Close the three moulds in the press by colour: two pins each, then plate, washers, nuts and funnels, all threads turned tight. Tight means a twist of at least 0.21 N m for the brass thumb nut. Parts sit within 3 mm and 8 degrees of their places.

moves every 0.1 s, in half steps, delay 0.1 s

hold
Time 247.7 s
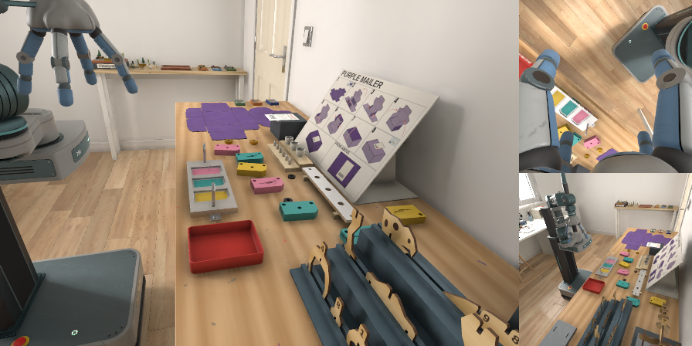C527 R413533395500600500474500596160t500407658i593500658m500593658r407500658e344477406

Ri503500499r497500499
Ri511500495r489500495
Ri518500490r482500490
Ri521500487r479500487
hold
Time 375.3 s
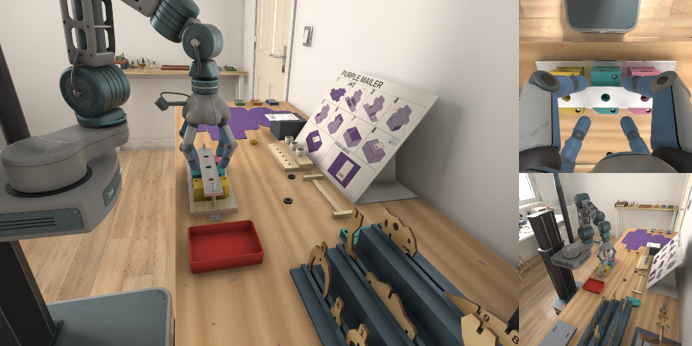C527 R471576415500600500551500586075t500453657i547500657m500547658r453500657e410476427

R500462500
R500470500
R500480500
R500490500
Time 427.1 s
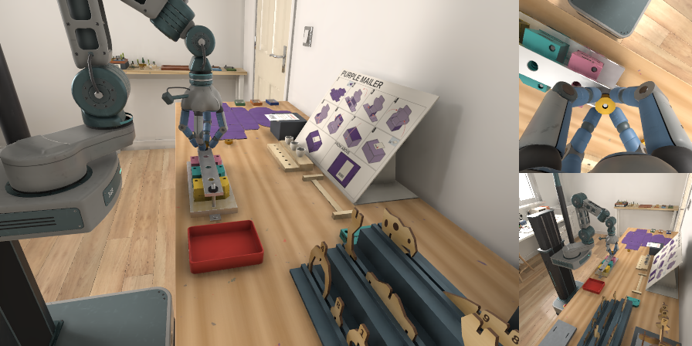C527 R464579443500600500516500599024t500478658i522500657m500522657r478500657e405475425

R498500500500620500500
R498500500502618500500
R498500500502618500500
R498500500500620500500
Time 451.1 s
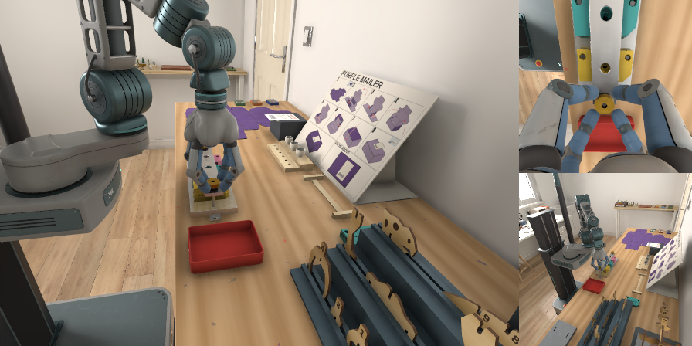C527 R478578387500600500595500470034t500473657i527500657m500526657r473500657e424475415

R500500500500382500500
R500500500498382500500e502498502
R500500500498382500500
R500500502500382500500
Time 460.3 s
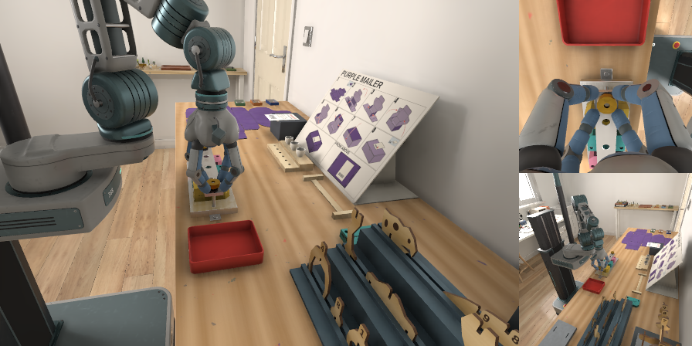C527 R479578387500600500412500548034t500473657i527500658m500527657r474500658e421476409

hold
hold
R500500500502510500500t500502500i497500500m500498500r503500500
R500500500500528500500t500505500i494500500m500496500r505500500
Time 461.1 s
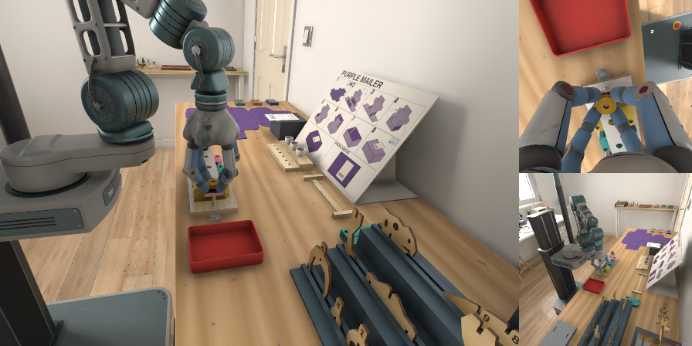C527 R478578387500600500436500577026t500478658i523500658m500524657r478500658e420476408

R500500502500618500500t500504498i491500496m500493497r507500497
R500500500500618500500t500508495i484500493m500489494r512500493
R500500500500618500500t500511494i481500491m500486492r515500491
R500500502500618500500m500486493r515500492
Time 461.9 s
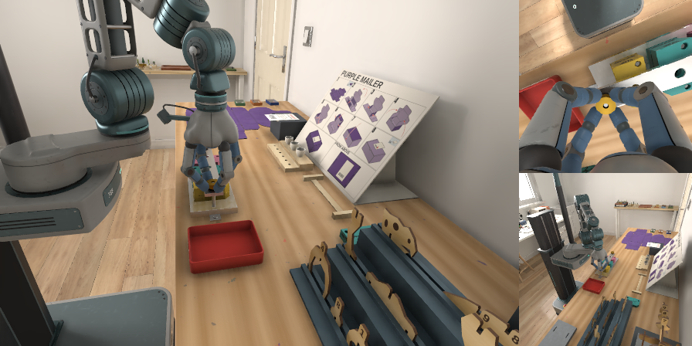C527 R478579387500600500585500552023t500479657i522500658m500521657r480500657e424475415

R502498502500618498500
R502498502500618498500
R502498502500616500500
R502498502502616500500
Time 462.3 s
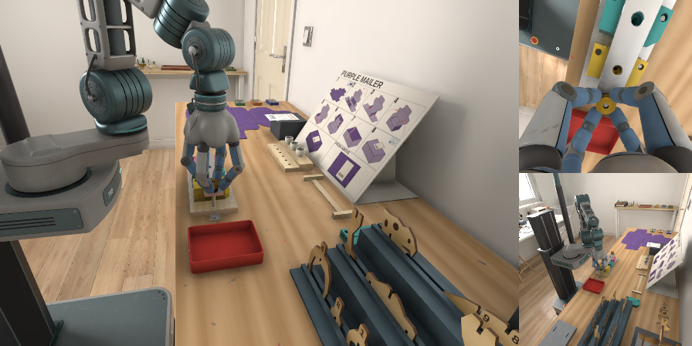C527 R478579387500600500595500469023t500479657i522500658m500521657r480500657e424475415

R502498502500618500500
R504498501500618498500
R504498501500618498500
R504498501500618498500
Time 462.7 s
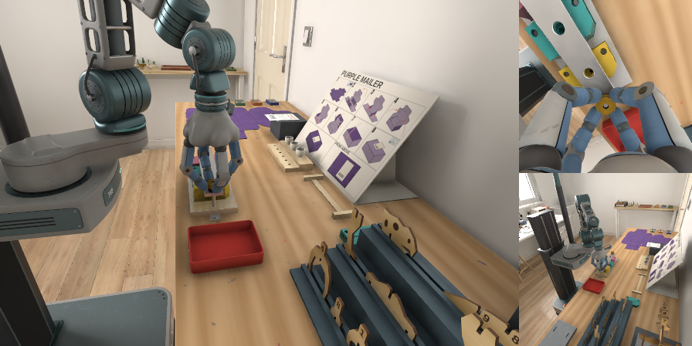C527 R478579387500600500529500404023t500479657i521500658m500521657r480500657e424475416

R504498501500618500500
R504498501500618500500
R504498499500618498500
R504498499500618498500
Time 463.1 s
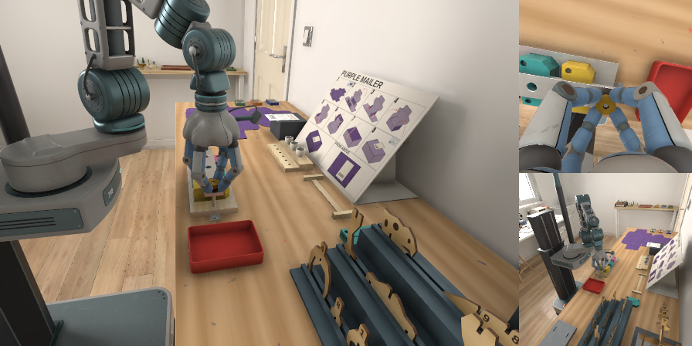C527 R478579387499600500446500416023t500479657i521500658m500521657r480500657e424475416

R504498499500618498500
R504498499500618500500
R502498500500618500500
R502498500500610500500
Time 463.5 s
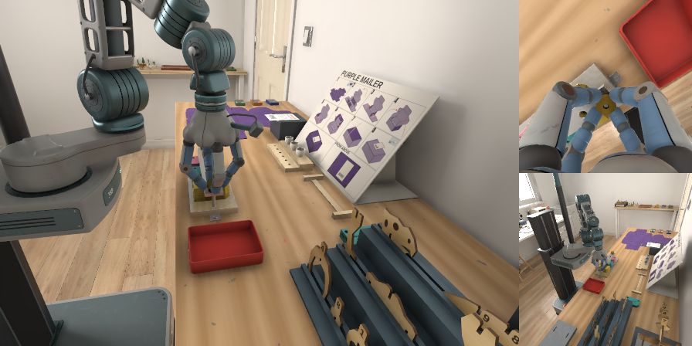C527 R478579387500600500403500475023t500479657i522500658m500521657r480500657e425476416

R502498500500570498500
hold
R502498500500504500500t500509496i484499492m501487494r515499493
Ri484499492m501487494r515499493
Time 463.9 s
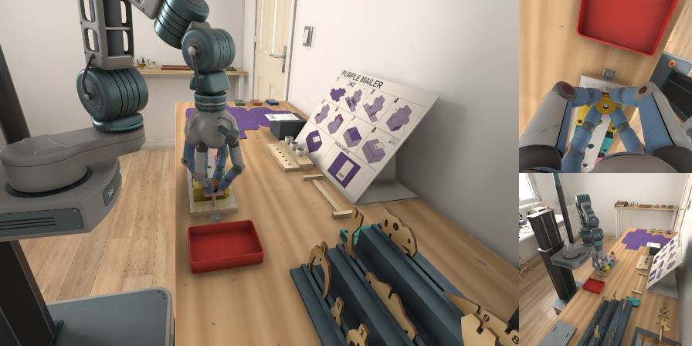C527 R478579387500600500404500527023t500479657i522500658m500521657r480500657e424476416

Ri484499492m501487494r515499493
R502498500500498498500t500507497i487499494m501490495r511499495
R502498500500488500500t500502499i496500498m500497498r504500498
R502498500500472500500t500499500i501500500m500501500r499500500
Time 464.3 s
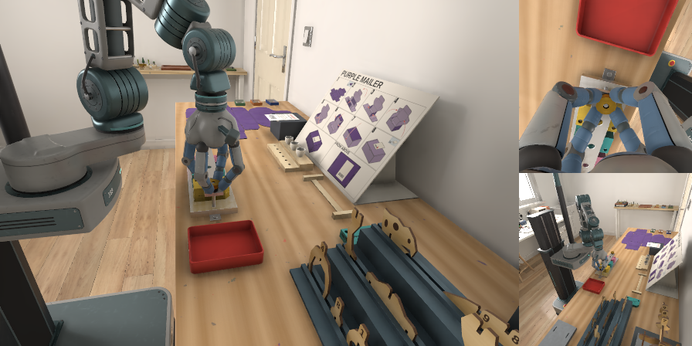C527 R478579387500600500404500527023t500479657i522500658m500522657r480500657e424476416

R502498500500436500500t500497500i503500500m500503500r497500500
R500498500500402498500t500496500i504500500m500503500r496500500
R500500498500386500500
R500500498500384500500
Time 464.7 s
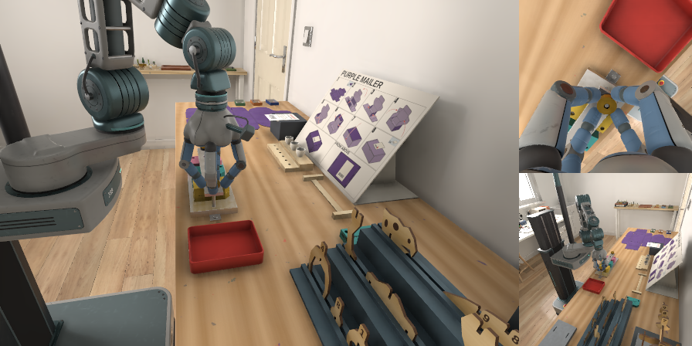C527 R478579387500600500401500484029t500477657i525500658m500525657r477500657e424475416

R500500500500384500500
R500500500500382500500r499500500
R500502500500382500500t500499500e503502504
R500500500500384500500r499500500
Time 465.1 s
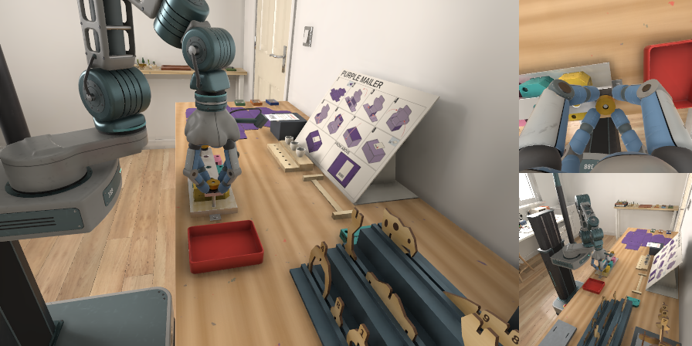C527 R478579387500600500447500415032t500475657i527500658m500526657r475500657e424475416

R498500502498384500500r499500500
R500500500498382500500
R500500498500382500500m500501500
R500500500500382500500
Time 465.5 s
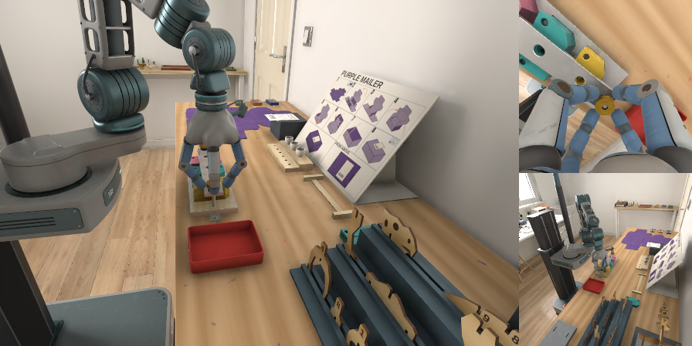C527 R478579387500600500528500404033t500474657i527500658m500526657r474500657e424475416

R500500500500384500500
R500500500500384502500
R500500500500382500500
R500500500500382500500
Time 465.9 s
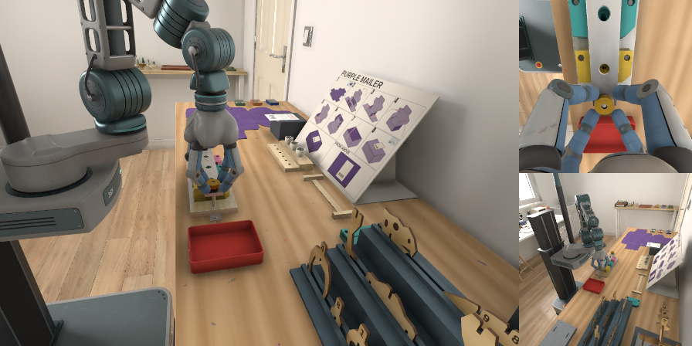C527 R478579387500600500591500458034t500474657i527500658m500527657r473500658e424475415

R500500500498384500500
R500500500498384500500
R500500500500382500500
R500500500500382500500
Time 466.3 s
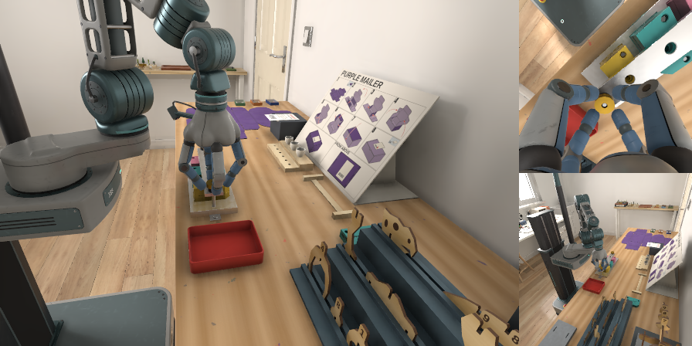C527 R478579387500600500591500541034t500474657i527500658m500527657r473500658e424475414

R500500500500382500500e500500502
R500500500500384500500
R500498500498384500500
R500500498498382500500
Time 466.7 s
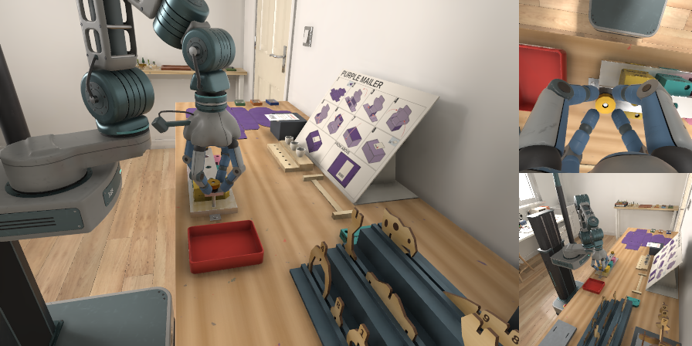C527 R478579387500600500529499596034t500474657i527500658m500527657r473500658e424475414

R500500500500382500500
R500500500500388500500
R500500500500418500500
R500500500500450500500
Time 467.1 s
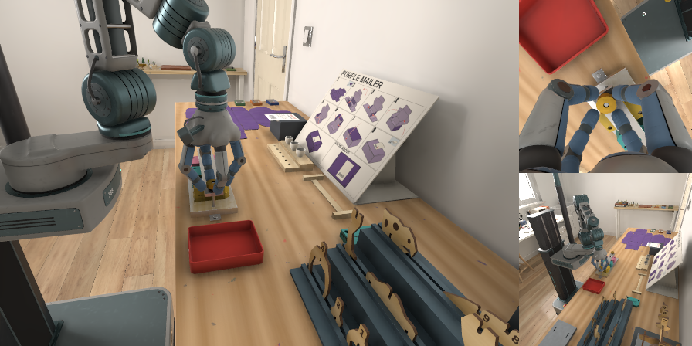C527 R478579387500600500441500581034t500474657i527500658m500527657r473500658e423475412

R500500500500466500500
R500500500500468500500
R500500500500468500500
R500500500500468500500
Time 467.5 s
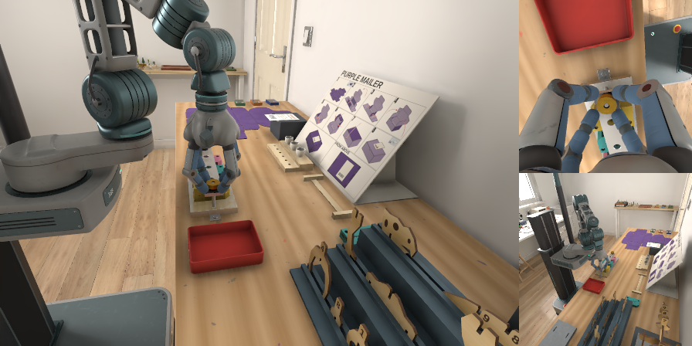C527 R478579387500600500422500562034t500474657i527500658m500527657r473500658e422475411

R500500500500470500500e491502483
R500500500500478500500e488502478
hold
hold
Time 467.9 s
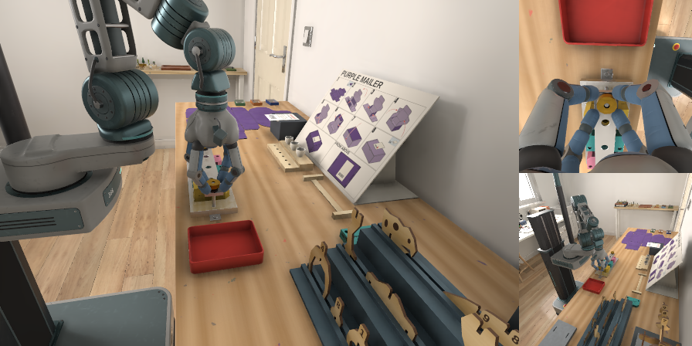C527 R478579387500600500412500547034t500474657i527500658m500527657r473500658e421476409

R500498500500512500500t500501501i496500500m500499501r503500500
R500498498500528500500t500504501i494500500m500496501r505500500
R500500500500556500500t500504500m500496500r505500500
R500500502500580500500t500506500i494500500m500494500r505500500
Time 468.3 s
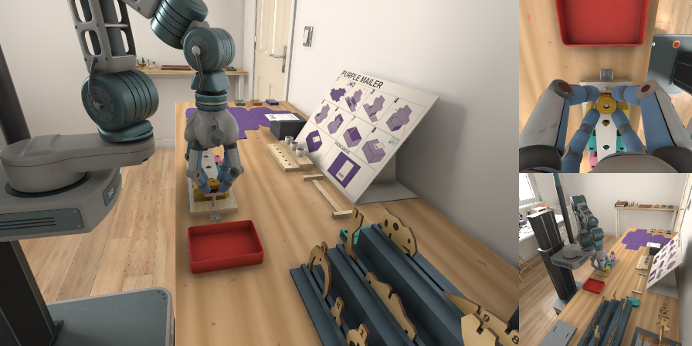C527 R478579387500600500416500555032t500475658i524500658m500526658r475500658e421476409

R500500502500594500500t500506500i499500499m500494500r505500500e510498520
R500500500500596500500m500499500r505500500e514498528
R500502500500598500500t500502498i493500497m500496498r504500498
R500502500500598500500t500506496i486500494m500490495r509500495
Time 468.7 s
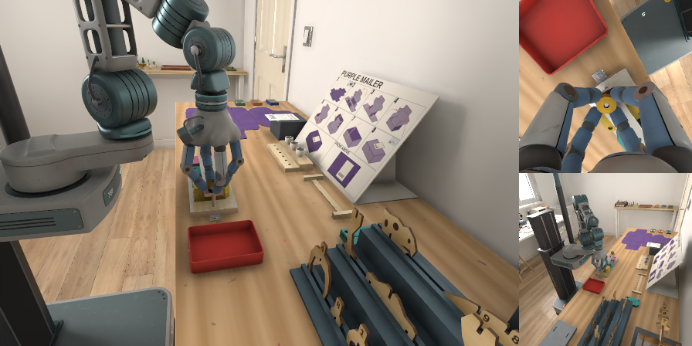C527 R478578387500600500465500594024t500479659i524500659m500523659r479500658e423475412

R500502500500596500500t500510494i480500492m500484492r514500492
R500500502500596500500t500511495m500483492r515500493
R500500502500598500500m500484492r514500493
R500500502500598500500
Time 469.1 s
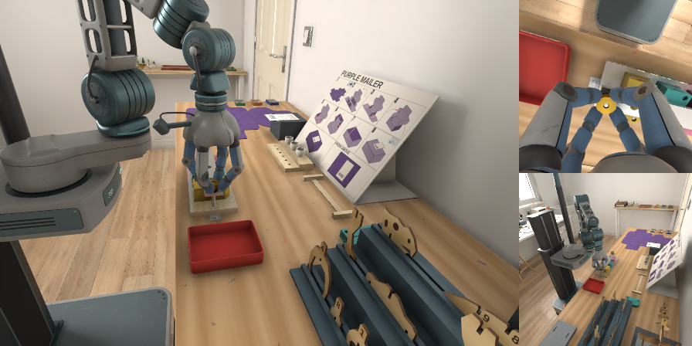C527 R478579387500600500542500591022t500480657i522500658m500521657r480500657e424475414

R500500502500596500500m500485493
R502500502500596500500
R502500502500596500500
R502500502500596498500
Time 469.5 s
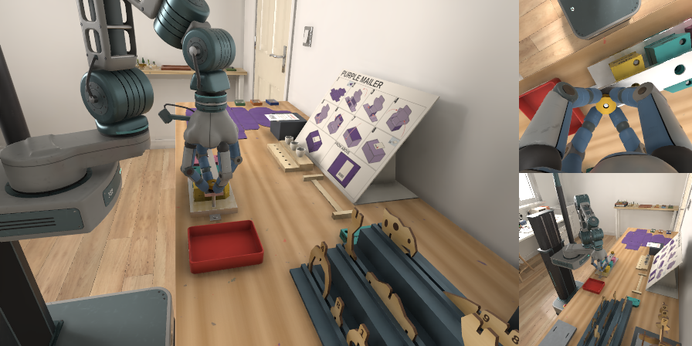C527 R478579387500600500587500549022t500480657i521500658m500521657r480500657e424475414

R502500502500596498500
R502500502500598498500
R502500502502598500500
R504500501502596500500
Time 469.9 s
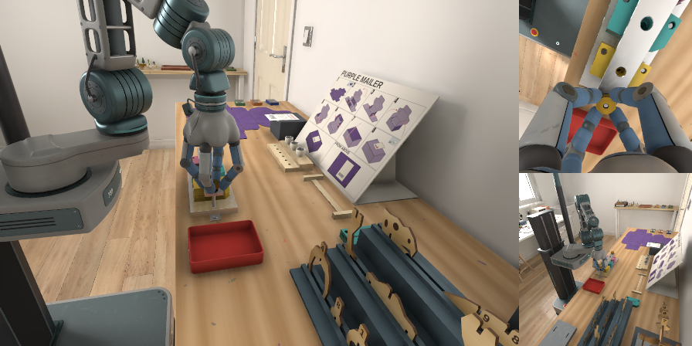C527 R478579387500600500598500481022t500480657i521500658m500521657r480500657e424475415

R504500501500596500500
R504500501500596498500
R504500501500596498500
R504500501500596500500
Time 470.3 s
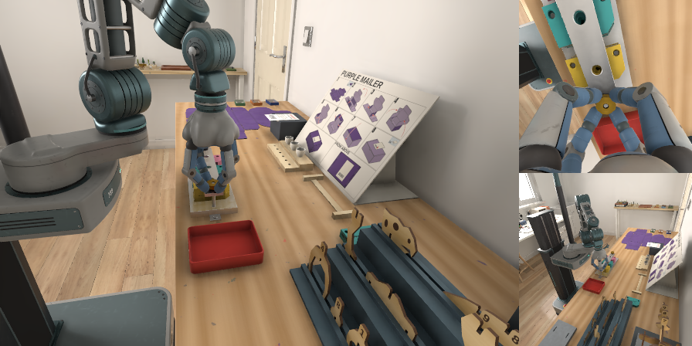C527 R478579387500600500562500422022t500480657i521500658m500521657r480500657e424475415

R504500501500598500500
R504500499500598500500
R504500499500596498500
R504500499500596498500
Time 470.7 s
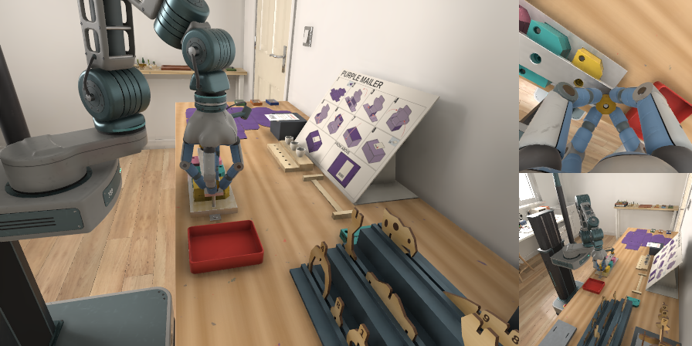C527 R478579387500600500496500400022t500480657i521500658m500521657r480500657e424476416

R504500499500598500500r516500492
R504500499500598500500
R504500499500598500500
R502500500500596498500
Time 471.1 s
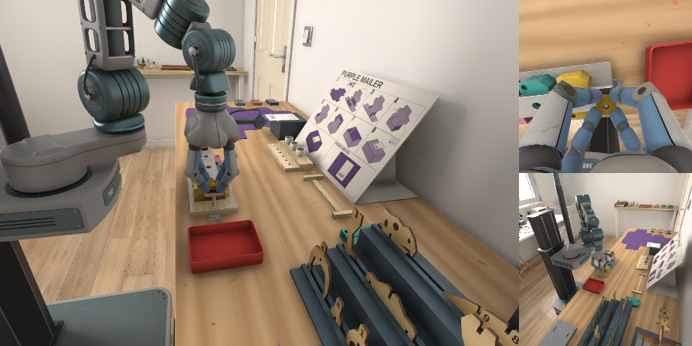C527 R478579387500600500432500426022t500480657i521500658m500521658r480500657e425476416

R502500500500596500500
R502500500500598500500
R502500500500598500500t500508496i485499493m500487494r513499494
R502500500500592500500t500507497i486499494m500488495r511499495
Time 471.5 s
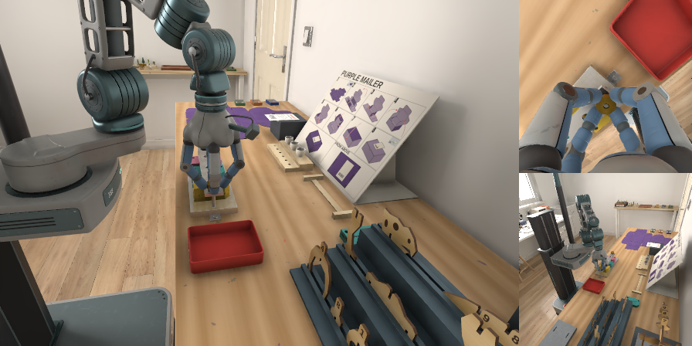C527 R478579387500600500401500488022t500480657i521500658m500522658r480500657e425476416

R502500500500558500500t500508496i485499493m500486493r513499494
R502500500500522500500t500509496i483499492m500485493r514499493
R500500500500500500500m500484492r515499493
hold
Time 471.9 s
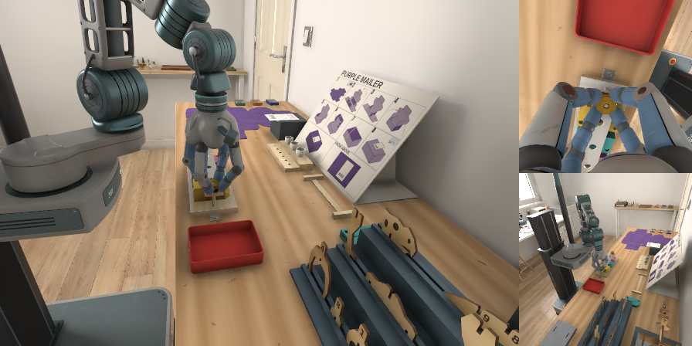C527 R478579387500600500405500530023t500480657i522500658m500522658r480500657e425476416

hold
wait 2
R500500500500500500500
R500500500500490500500t500504498i492500497m500493497r507500497
R500500500500474500500t500499500i501500500m500501500r499500500
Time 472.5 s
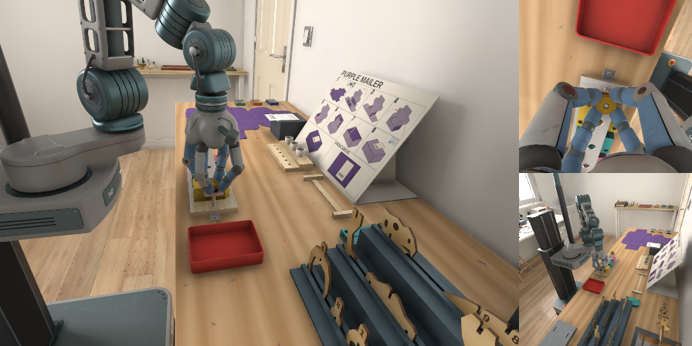C527 R478579387500600500404500528023t500480657i521500658m500522658r480500657e425476416

R500500500500440500500t500498500i503500500m500503500r497500500
R500500500500406500500t500496500i504500500m500504500r496500500
R500500500502388500500t500495500i506500499m500505500r495500500
R500500500502384500500t500495500i504500499
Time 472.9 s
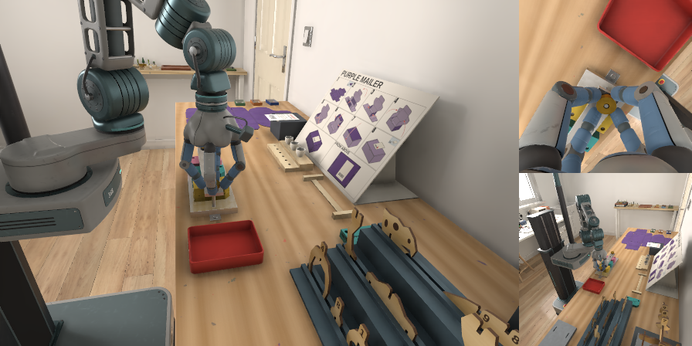C527 R478579387500600499401500487028t500477657i525500659m500525658r477500657e424476416

R500500500500382500500t500497500i502500499m500501500
R500500500500382500500t500499500i499500499
R500500500500382500500
R500500498500392500500
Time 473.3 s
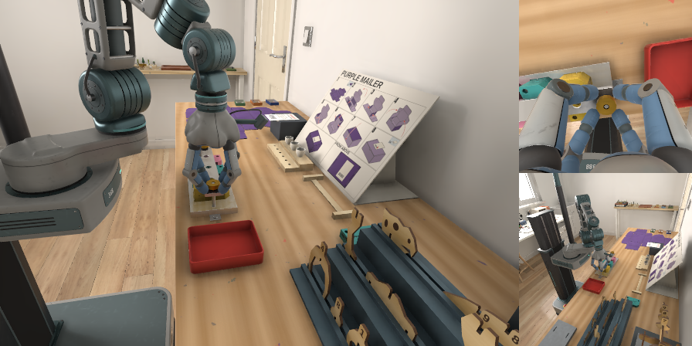C527 R478579387500600500454500411035t500473657i528500658m500527658r473500658e424475415

R500500500500430500500
hold
hold
hold
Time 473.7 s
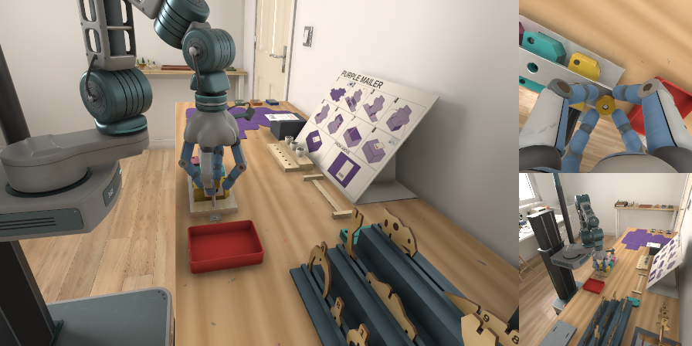C527 R478579387500600500494500400035t500473657i527500657m500527658r473500658e424475415

R500500500500512500500t500505500i495500500m500494500r505500500
R500500500500522500500
R500500500500528500500t500505500m500494500r505500500
R500500500500530500500t500505500i495500500m500499499r506500500
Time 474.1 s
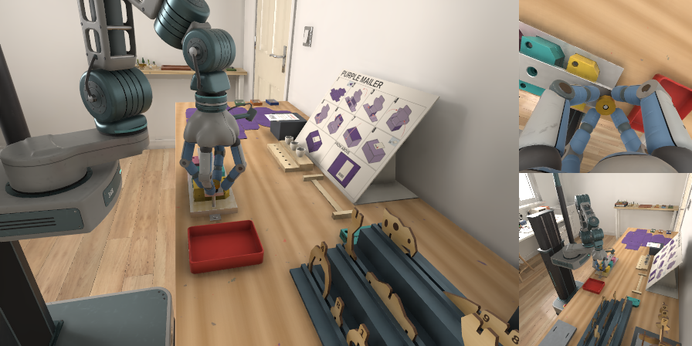C527 R478579387500600500486500401028t500476657i524500657m500524658r476500658e424475415

R500500500500532500500t500505500i495500500r500500499
R500500500500532500500t500500499i495500500r500500499
R500500500500530500500t500504498i493500497m500489496r510500496
R500500498500530500500t500508496i487500493m500482493r517500493
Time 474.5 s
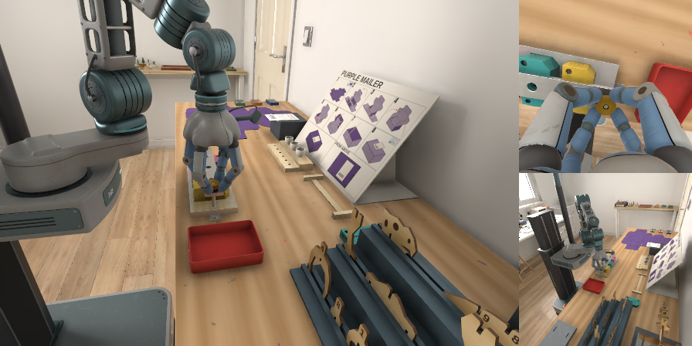C527 R478579387500600500462500408026t500479658i521500658m500524658r476500658e424475415

R500500498500532500500t500511495i485500491m500480491r520500491
R500500500500530500500t500512494i483500490m500479490r521500490
R500500500500520500500t500513493i481500489m500476488r523500488
Ri480500489r524500488
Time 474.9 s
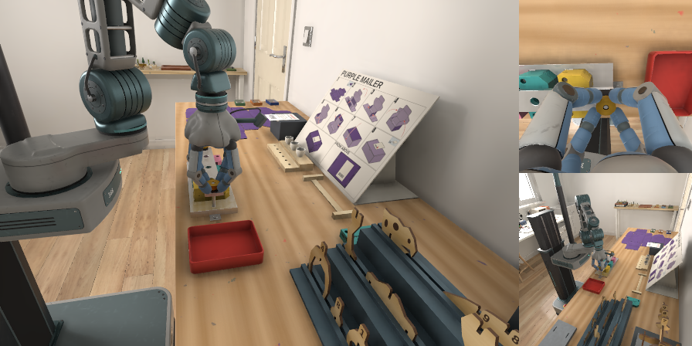C527 R478579387500600500445500416024t500480657i520500657m500523658r477500658e424475415

hold
Rt500512494
Rt500509496i485501492m500481491r518501491
R498498498t500503499i495500498m500494498r506500498
Rt500499500i501500500m500501500r499500500
R498496498t500497500i503500500m500503500r497500500
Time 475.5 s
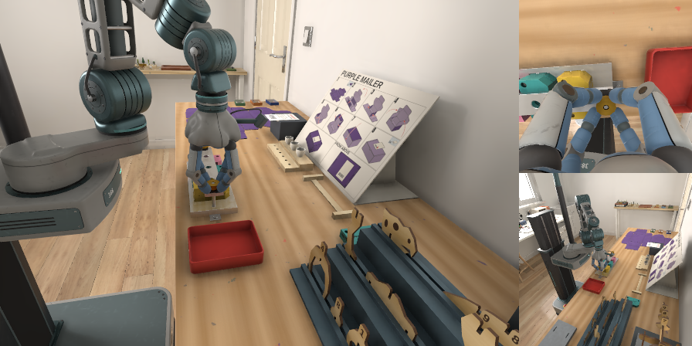C527 R478579387500600500443500418025t500480657i521500657m500524658r477500658e424475415

R500490500500500500500t500495500i505500500m500505500r495500500
R500474500500496500500t500493499i507500499m500506499r493500499
R499458504500486500500t500493500i506500500m500504499r495500499
R495458517500454500500t500496500i504500500r498500499
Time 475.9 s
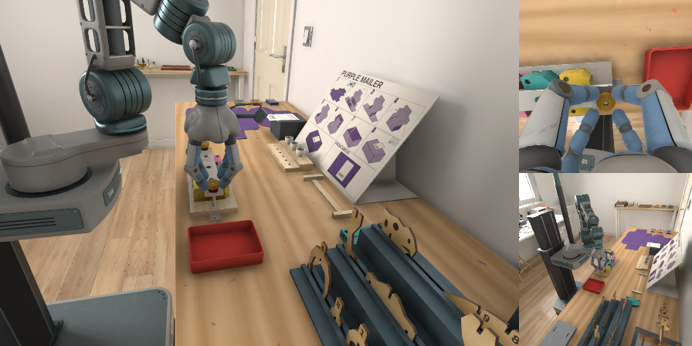C527 R478575387500600500445500417037t500473657i527500657m500529658r472500658e423475416

R492466534500422500500t500499501
R490480545500402500500m500499500
R489488547500396500500
R488494545500394502500
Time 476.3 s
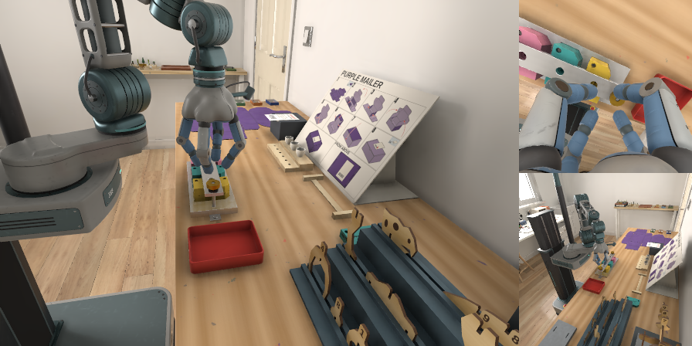C527 R476569394500600500499500400040t500471657i529500657m500530657r471500657e416475420

R488496543500394502500e478500514
R490498543500394500500
R490498543500394500500
R491500538500394500500
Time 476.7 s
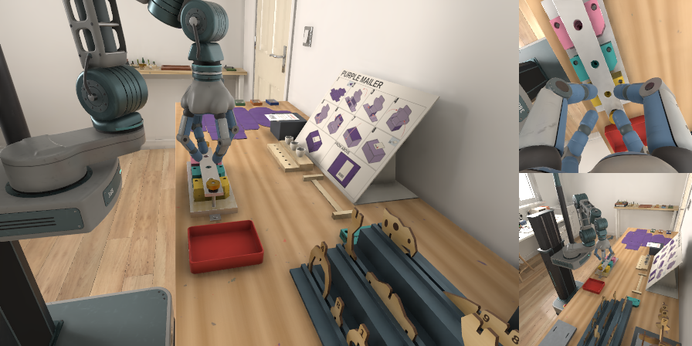C527 R474568404500600499569499428039t500471658i529500657m500529657r471500657e411476423

R491500538502394502500
R489500539502394502500
R491500538500394500500
R491498538500392500500
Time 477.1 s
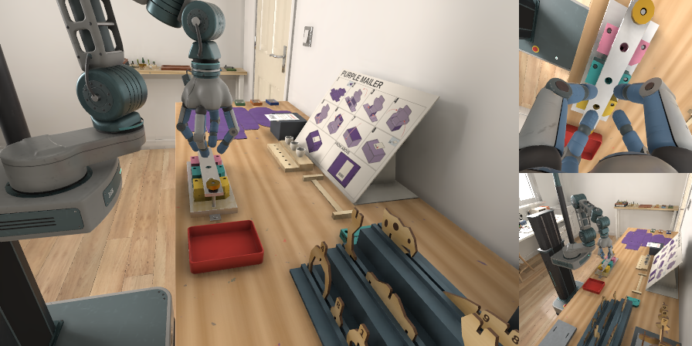C527 R472568413500600500600500507039t500471658i529500657m500529657r471500657e405476422

R489498539500392500500
R491500536500394500500
R491500536500394500500
R491500538500394500500
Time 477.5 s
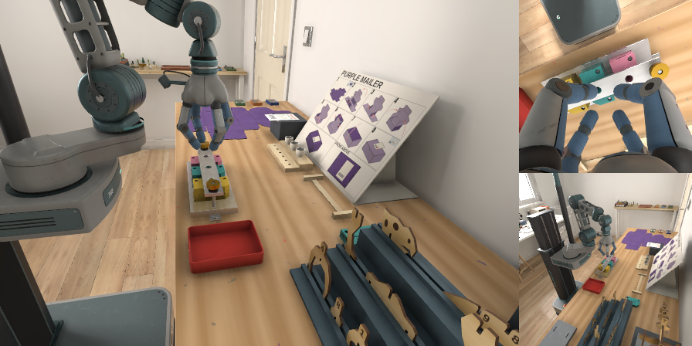C527 R470568420500600500573500568039t500471658i529500657m500529657r471500657e403477420

R491500538500394500500e494502491
R490500541500394500500
R490500543500394500500
R490500543500394500500
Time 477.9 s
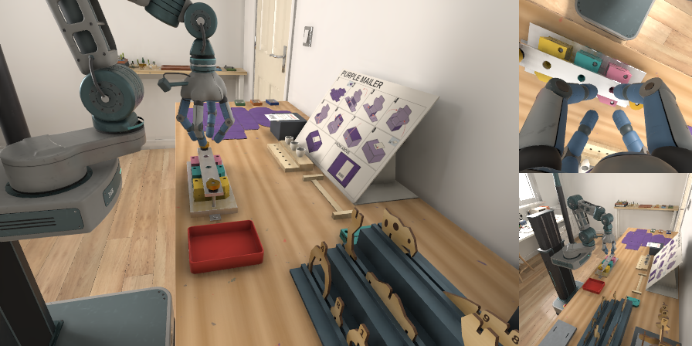C527 R468568428500600500504500600039t500471658i529500657m500529657r471500657e401477418

R490502543500394502500
R487506547500394502500
R489512547502396500500
R489524539502408500500e517496495
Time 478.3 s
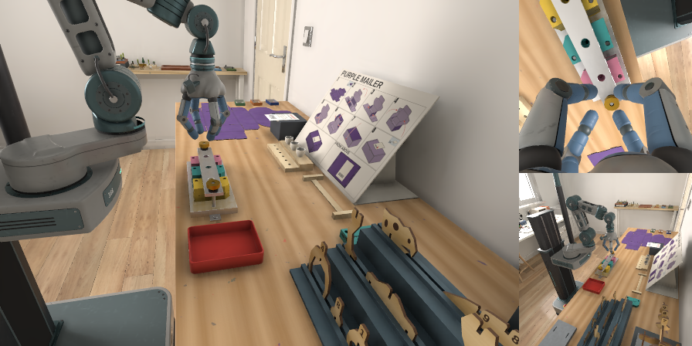C527 R465569438500600499433500574039t500471658i529500657m500529657r471500657e403477413

R491534528500426500500
R495542517500456500500
R499542504
R500526498
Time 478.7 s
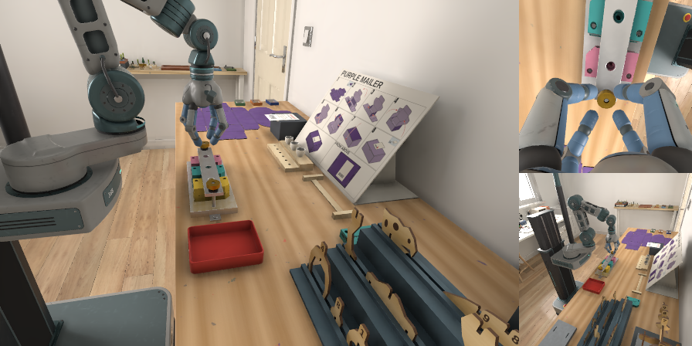C527 R464577443500600499407500537039t500471658i529500657m500529657r471500657e409476414

hold
R500500500
hold
R500500500500502500500t500505500i496500500m500495500r504500500
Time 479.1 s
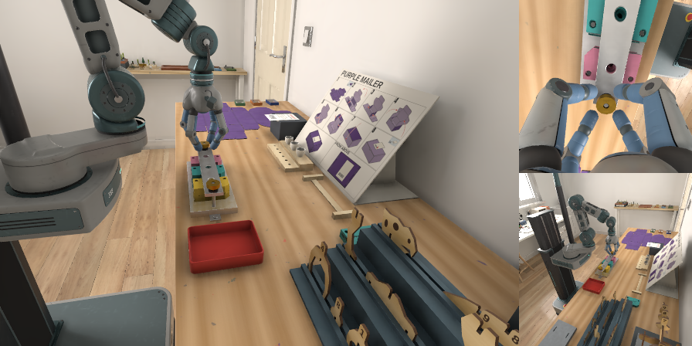C527 R464579443500600500407500538039t500471658i529500657m500529657r471500657e410476414

R500500500500510500500
R500500500500526500500t500505500i495500500m500495500r504500500
R500500500500554500500t500505500i495500500m500495500r504500500
R500500498500578500500t500505500i496500500m500495500r504500500
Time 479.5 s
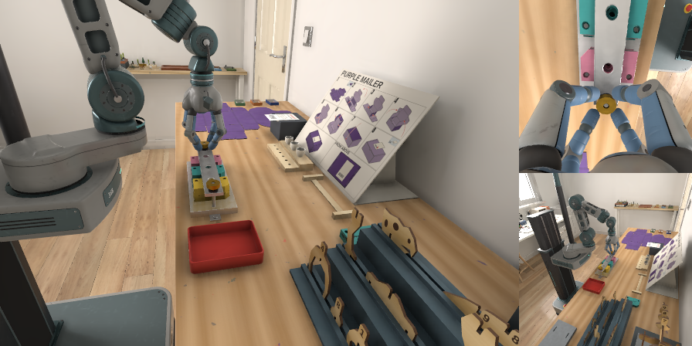C527 R464579443500600500413500550029t500476658i525500657m500524657r474500657e410476414

R500500500500592500500t500505500i495500500m500495500r504500500
R500500500500594500500t500500499i495500500m500499500r504500500
R500500500500594500500t500500499i500500499m500500499r505500500
R500500500500594500500t500505498i496500498m500494497r503500499e490498524
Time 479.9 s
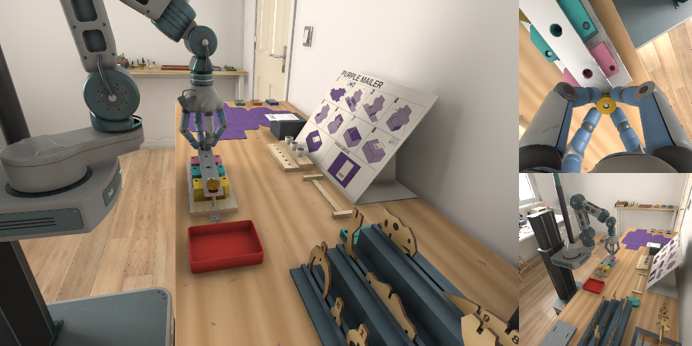C527 R464579443500600500470500595027t500477658i523500658m500524659r477500658e407476419

R500500502500594500500t500509497i490500495m500487495r508500496
R500500502500594500500t500512495i483500492m500482492r513500493
R500500500500594500500t500512495i483500493r514500493
R500500500500594500500
